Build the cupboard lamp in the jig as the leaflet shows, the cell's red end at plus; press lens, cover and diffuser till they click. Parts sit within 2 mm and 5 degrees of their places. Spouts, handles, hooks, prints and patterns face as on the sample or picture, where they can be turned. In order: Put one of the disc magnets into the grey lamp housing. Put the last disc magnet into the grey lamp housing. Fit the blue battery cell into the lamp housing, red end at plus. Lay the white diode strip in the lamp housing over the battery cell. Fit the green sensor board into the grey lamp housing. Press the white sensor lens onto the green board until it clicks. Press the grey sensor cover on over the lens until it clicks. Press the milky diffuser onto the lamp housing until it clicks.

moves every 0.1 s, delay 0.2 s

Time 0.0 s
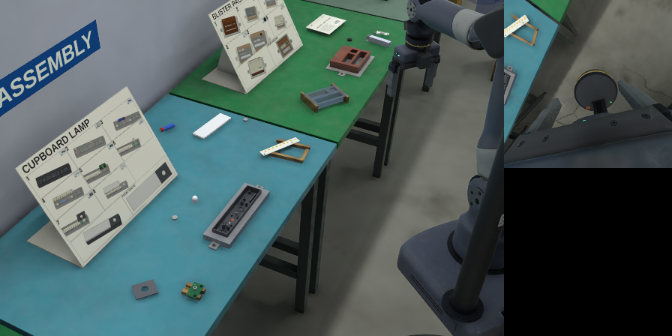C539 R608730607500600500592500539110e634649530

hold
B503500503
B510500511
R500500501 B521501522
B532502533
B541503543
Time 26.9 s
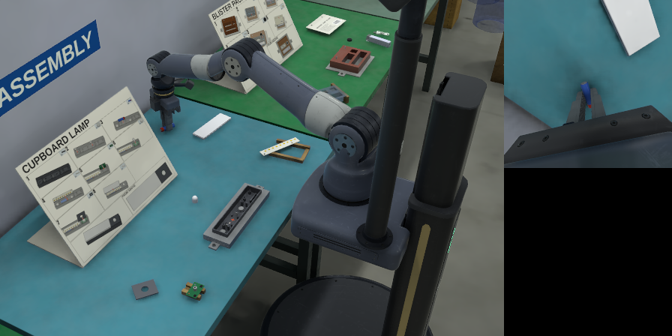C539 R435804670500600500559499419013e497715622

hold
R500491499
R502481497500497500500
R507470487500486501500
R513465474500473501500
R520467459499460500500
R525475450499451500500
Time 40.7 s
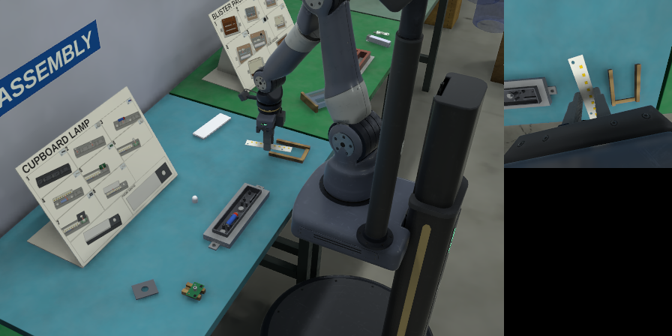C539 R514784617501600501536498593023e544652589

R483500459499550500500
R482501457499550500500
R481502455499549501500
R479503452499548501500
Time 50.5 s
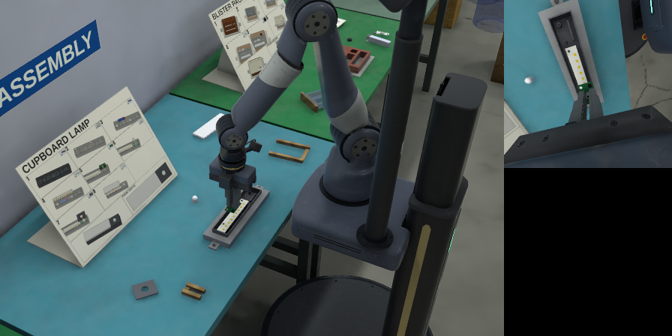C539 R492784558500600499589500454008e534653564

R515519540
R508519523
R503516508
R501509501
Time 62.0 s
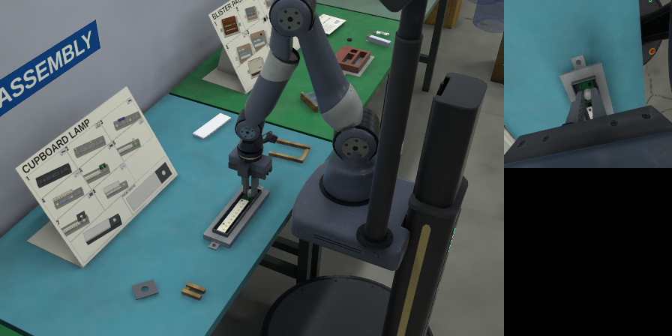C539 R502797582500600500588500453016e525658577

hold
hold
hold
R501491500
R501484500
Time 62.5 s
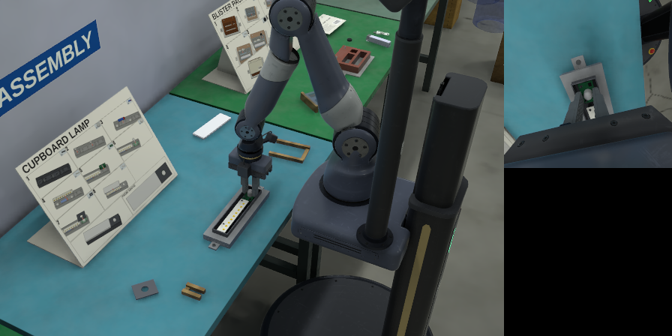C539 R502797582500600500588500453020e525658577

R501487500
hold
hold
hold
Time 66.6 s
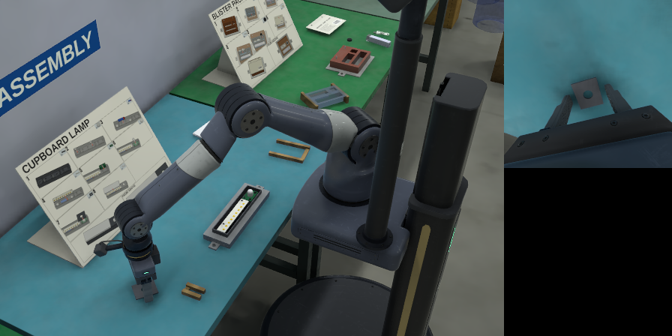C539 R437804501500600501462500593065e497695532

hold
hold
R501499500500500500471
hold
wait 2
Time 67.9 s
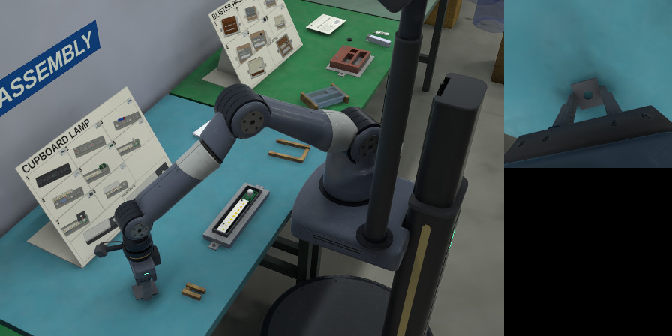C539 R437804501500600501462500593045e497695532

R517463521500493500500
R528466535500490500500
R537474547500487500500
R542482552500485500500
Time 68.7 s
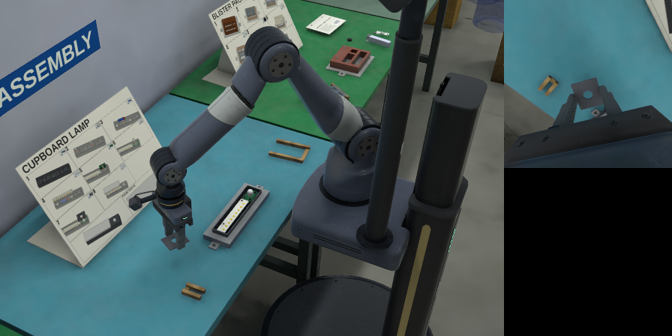C539 R455785524499600500442500582045e514667548

R544500556501483500500
R543501556500485500500
R543502555500487500500
R543504555501490500500
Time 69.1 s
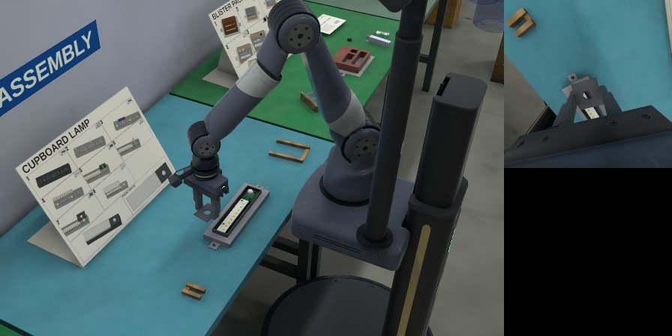C539 R476784550499600500421499561045e526658560

R541506553501493499500
R535510545501496499500
R526513534
R514514519
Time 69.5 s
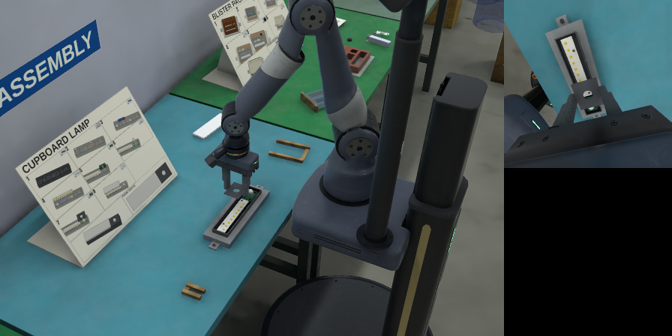C539 R494785573499600500412500548045e535653571

R505514507
R501509501
hold
hold
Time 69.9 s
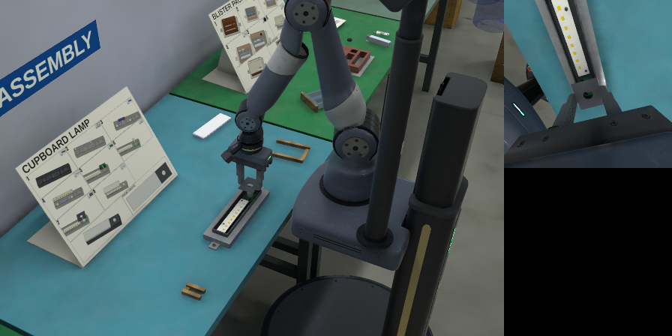C539 R501791582500600500412500547045e532654576

hold
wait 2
R501505501
R501510500
R501510500
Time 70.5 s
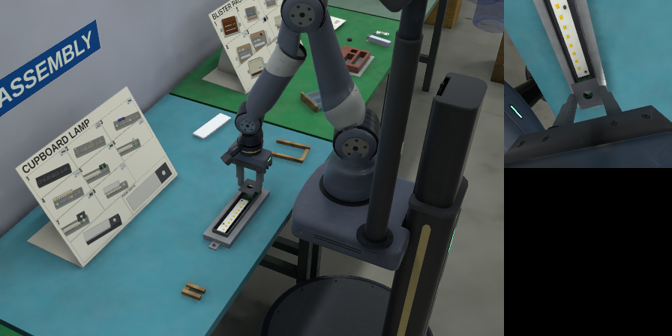C539 R501792582500600500412500547045e531655576

R500508500
R500506501
R501505501
hold
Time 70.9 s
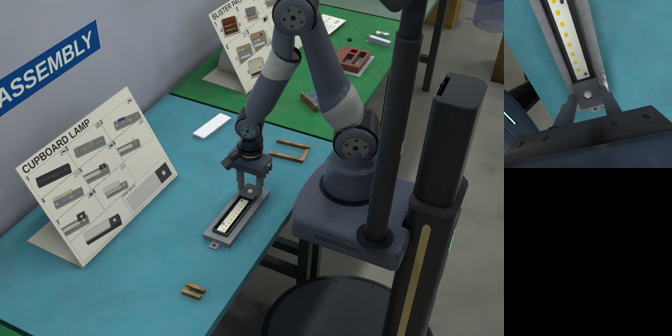C539 R501796582500600500412500547045e527657577

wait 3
R501502500
R501504500
R501506500
R501507500
R501508500
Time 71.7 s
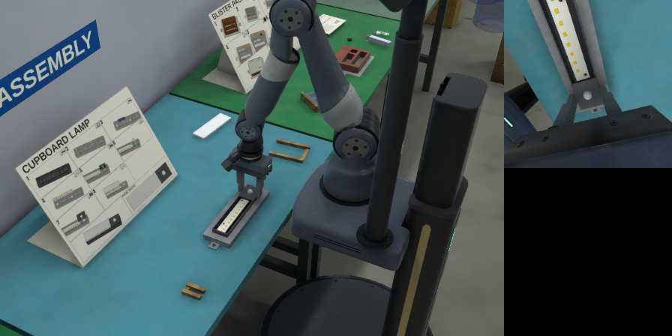C539 R501797582500600501412500547045e525658577

hold
hold
R501503500500500500510
R501500500500500500507
R501499500
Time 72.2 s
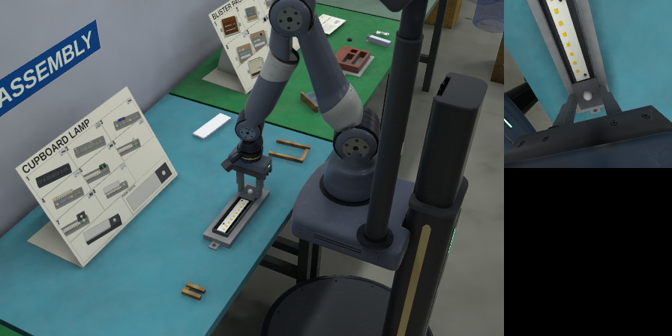C539 R501797582500600500412500547045e525658577

hold
hold
hold
hold
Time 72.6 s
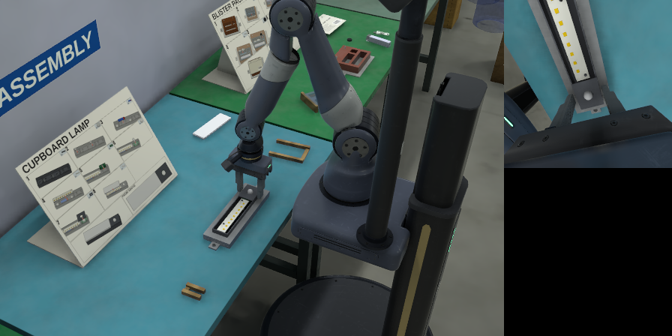C539 R501797582500600500412500547052e525658577

R500496501
R500493500
R500495500
hold
hold
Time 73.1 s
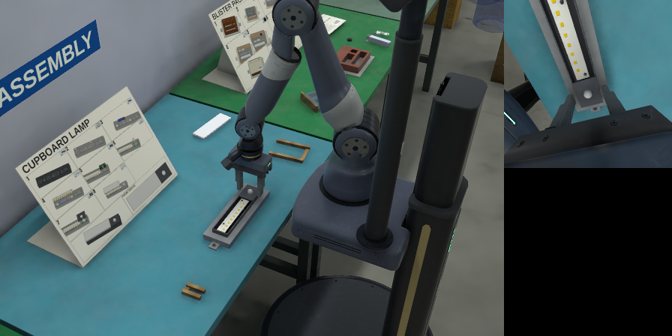C539 R501796582500600500412500547052e527657577

R501500501500500500470
hold
hold
hold
R500500500
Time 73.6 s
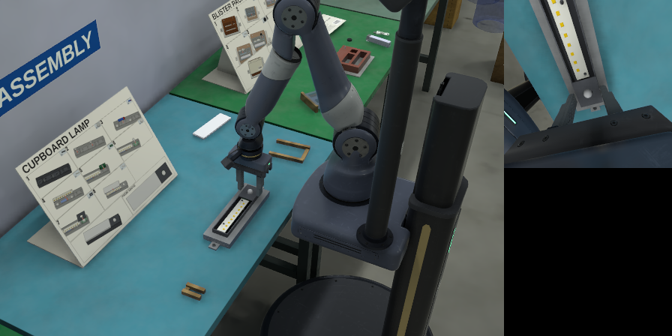C539 R501796582500600501412500547047e527657577

hold
hold
R501500500
R501501500
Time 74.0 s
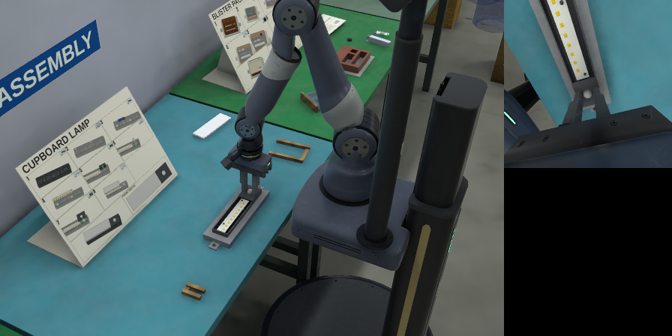C539 R501796582500600501412500547022e527657577

hold
R500501501
hold
hold
R501500500
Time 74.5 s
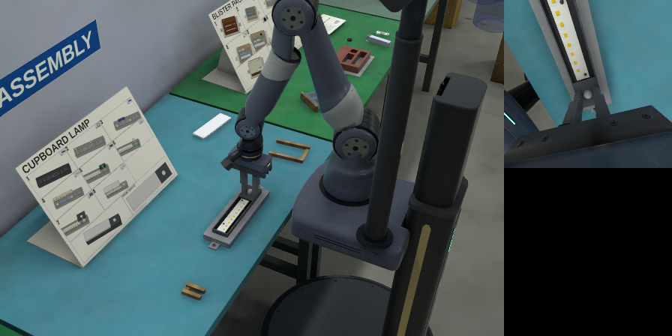C539 R501796582500600501412500547022e526657577

hold
R501502500
R501506500
R500508500
R500511500
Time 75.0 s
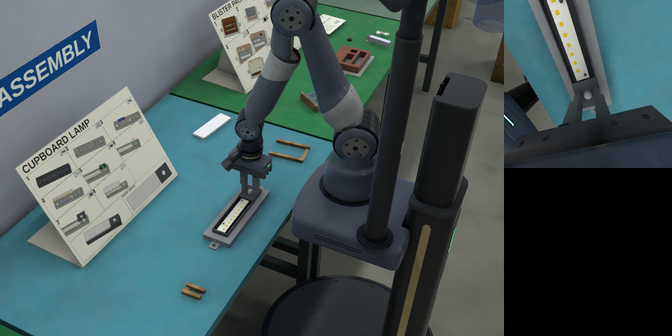C539 R501797582500600501412500547022e526657577

R500513500
R500515500
hold
hold
R501507500500500500528
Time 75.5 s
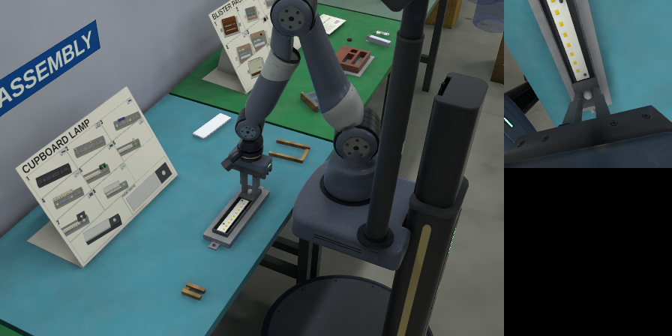C539 R501797582500600500412500547022e525658577

R501499500
R502493500
R501487500
R501489500
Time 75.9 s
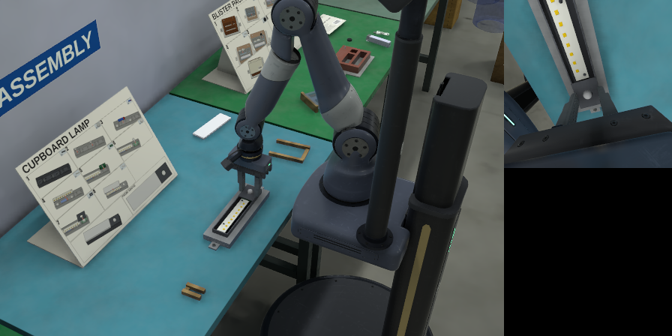C539 R501796582500600500412500547042e526657577

hold
hold
R500500501
hold
hold
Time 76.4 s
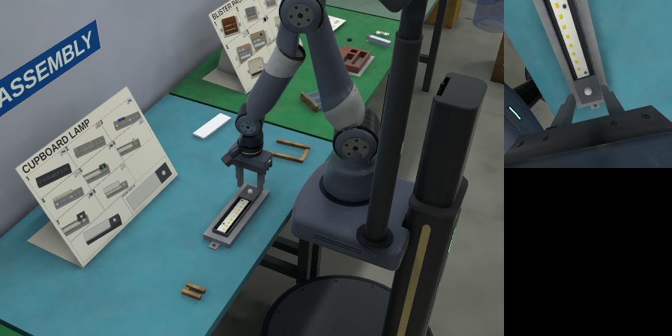C539 R501793582500600500412500547050e530655576

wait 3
R501505500500500500508
R501510500
R501510500
R500507501
R501504501
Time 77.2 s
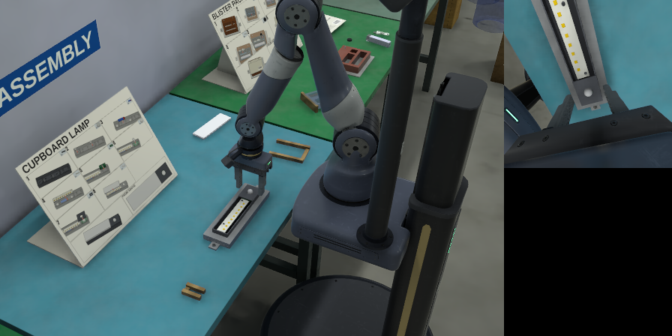C539 R502795582500600500412500547058e528656576

hold
R501500500
hold
R500500500500500500479
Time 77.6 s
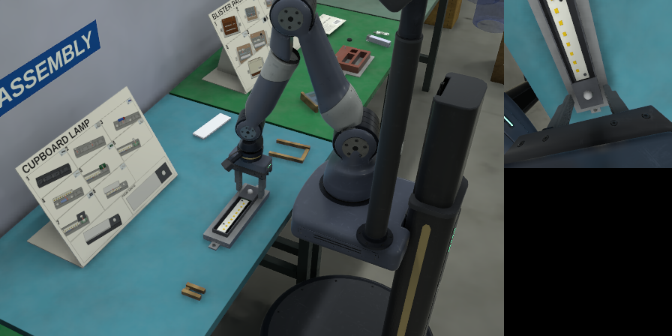C539 R502797582500600500412500547058e525658577

hold
hold
hold
hold
hold
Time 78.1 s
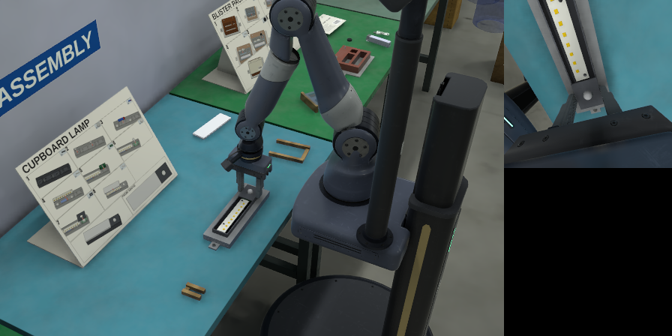C539 R501797582500600501412500547046e525658577

R501500500500500500491
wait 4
R501498500
R501497500
hold
R501498500
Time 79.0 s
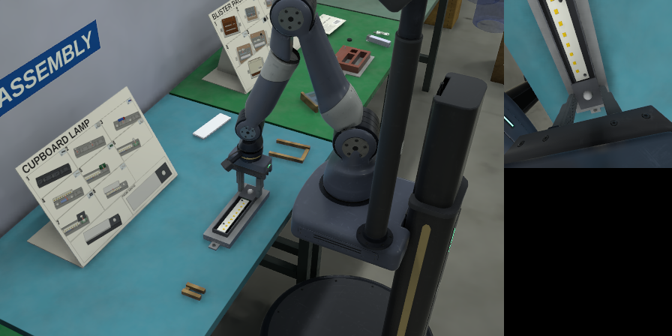C539 R501797582500600501412500547046e525658577

hold
hold
hold
R501501500
R501502500
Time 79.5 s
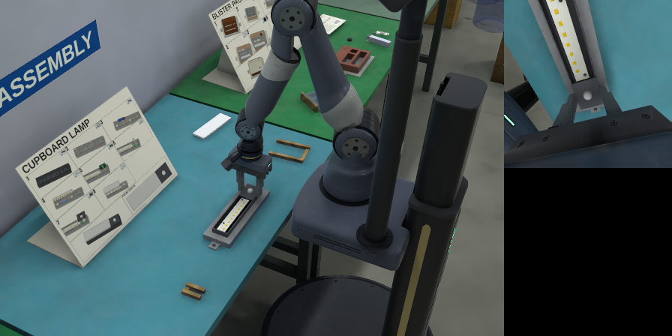C539 R501796582500600501412499547046e526657577

R501502500
hold
hold
R501500500500500500510
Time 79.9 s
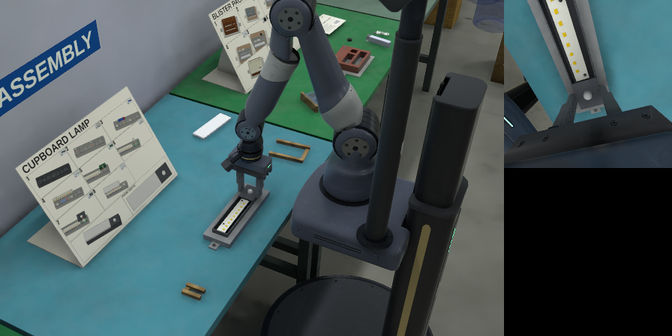C539 R501797582500600501412500547046e525658577

R501500500500500500507
hold
hold
hold
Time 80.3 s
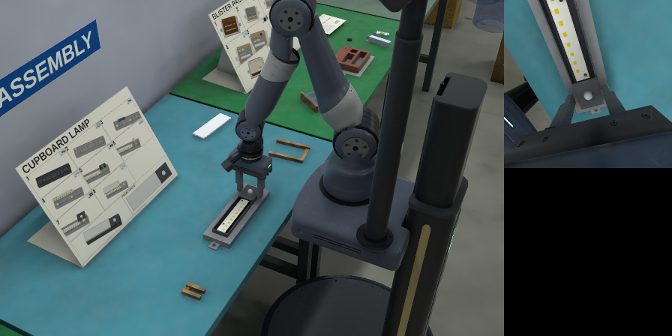C539 R501797582500600501412500547053e525658577

hold
R501492501500500500512
R500484503
R497478512
R492476524500501500500
R486479540500502500500
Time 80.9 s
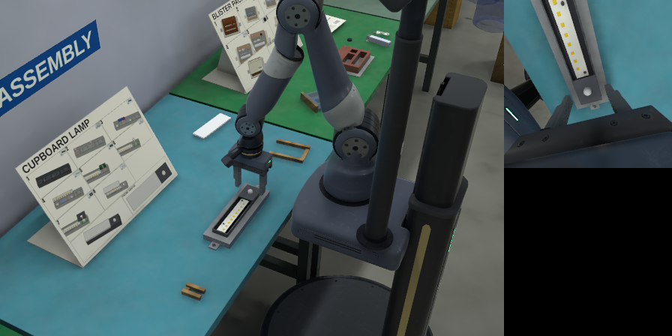C539 R501793582500600501412500547065e529656576

R482485553500503500500
R480490560500504500500
R479494563500504500500
R479497563500504500500
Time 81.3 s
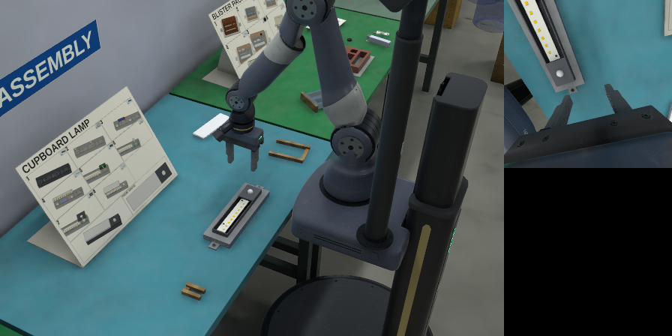C539 R496785598500600500413500549065e535654582

R480499562501504500500
R479500563501503500500
R479502563501503500500
R479503562501504500500
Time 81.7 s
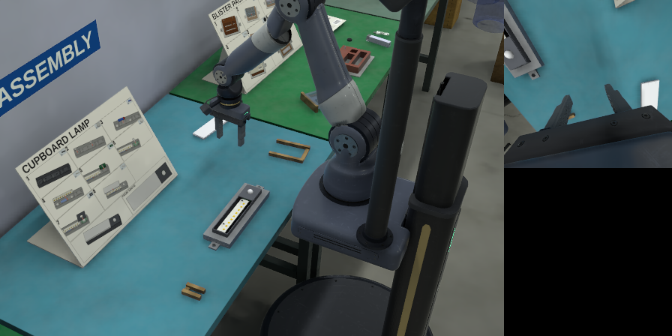C539 R487784624500600500416500554065e530659595

R479505561
R479509560500502501500
R481513557500502501500
R485518545
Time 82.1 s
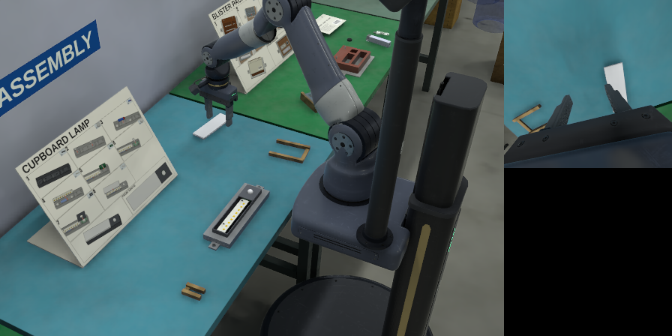C539 R478785651500600500419500558065e523669609

R490522531
R495520515
R499515504501500500500
R500507499
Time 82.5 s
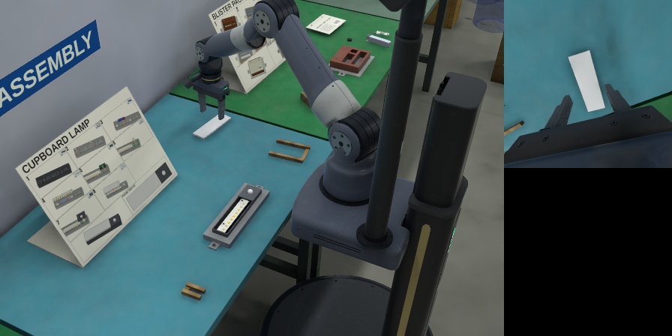C539 R471793672500600499420500559065e518683622

R500502499
hold
hold
hold
hold
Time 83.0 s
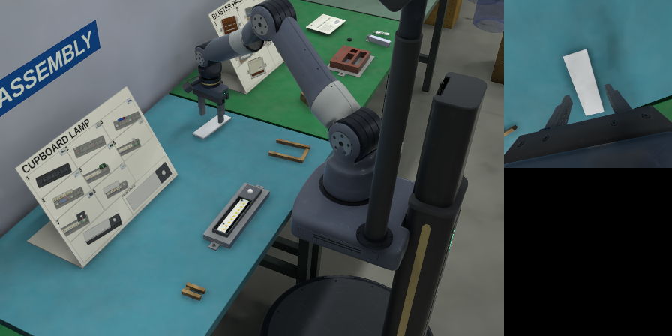C539 R471796673500600500420500559065e516686624

hold
R501499498
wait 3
R501504498
R501509496
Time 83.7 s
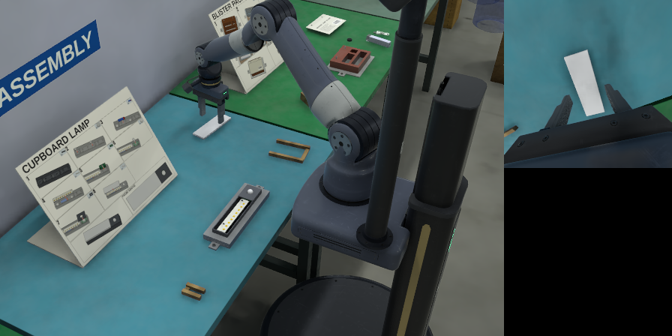C539 R471796672500600500420500559065e516686623

R501513496
R501513498
R501511499
R501506500
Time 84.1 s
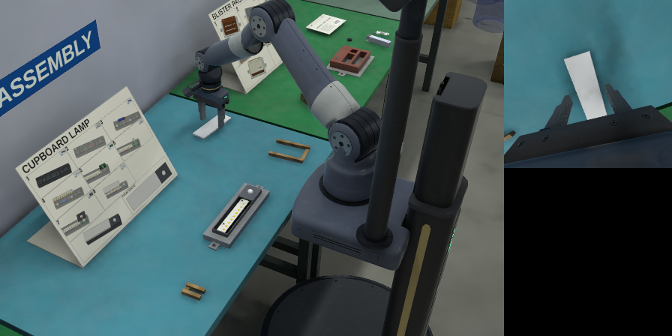C539 R471801671500600500420500559065e515687624

R501503500
hold
hold
hold
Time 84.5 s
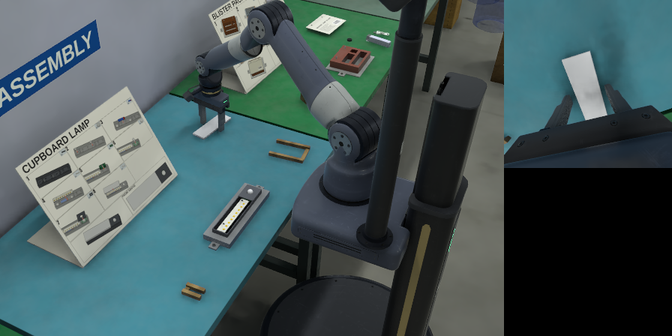C539 R471804671500600500420500559065e514689625

R501499499500501500471
hold
hold
hold
hold
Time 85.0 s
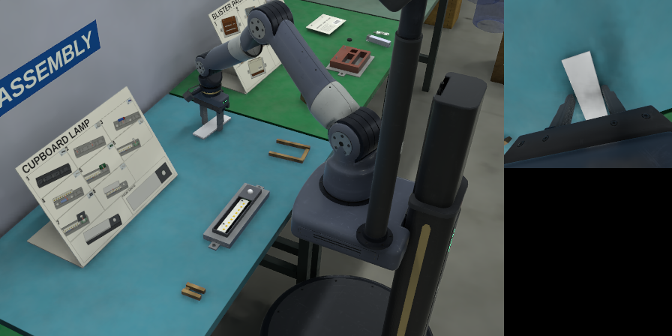C539 R471803671500600500420500560049e514689625

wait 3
R501491500
R501482498
R503471488500499500500
R504466475500498500500
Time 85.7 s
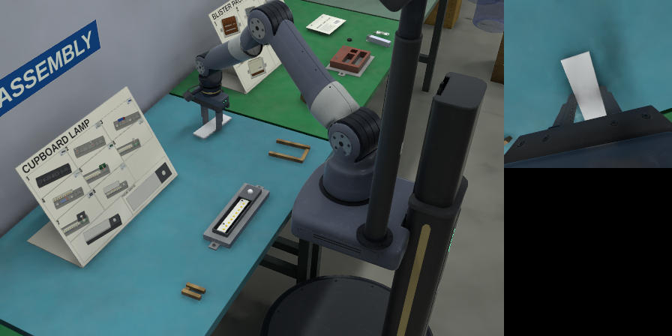C539 R471802671500600500420500560045e515688625

R507468457500498500500
R510475443500498500500
R512482436500497500500
R512488435499497500500
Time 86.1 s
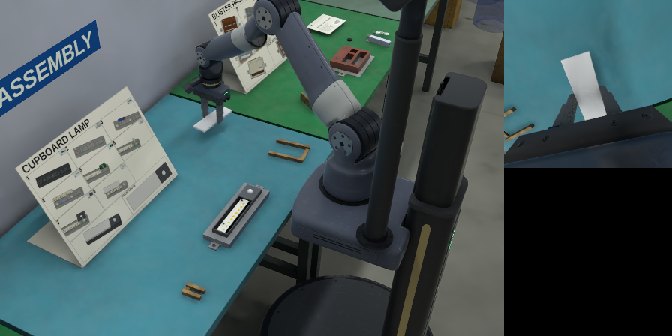C539 R473790661500600500419500558045e519676616

R512492434499497500500
R512495433499496500500
R512497433500496500500
R512499434500497500500
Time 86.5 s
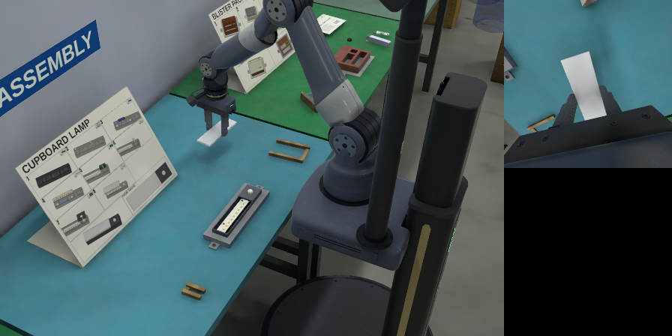C539 R477784637500600501417499556045e524664600

R512500433499497500500
R512501434499497500500
R512502434499497500500
R511503434499497500500
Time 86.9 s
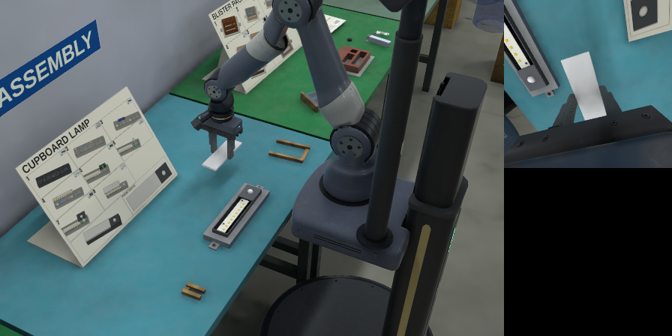C539 R482784604500600501414499551045e529657585

R511505435
R511507437
R509511449
R507514462
